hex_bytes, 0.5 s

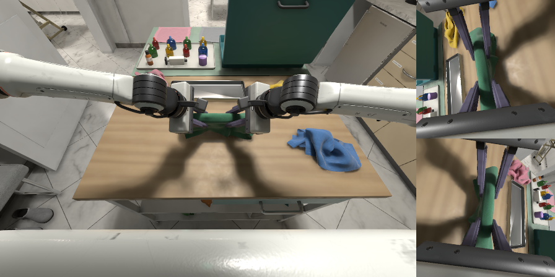R 77 407 366, -39 79 46, 3 -49 87, 32. L -16 407 366, 38 80 46, -3 51 -86, 33. Base. Head 0 55. Camera 1308, 0 82 57, 100 0 0

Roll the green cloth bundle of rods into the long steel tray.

80AB369A2769806781D186C34D19238B180281DD06800800800800800
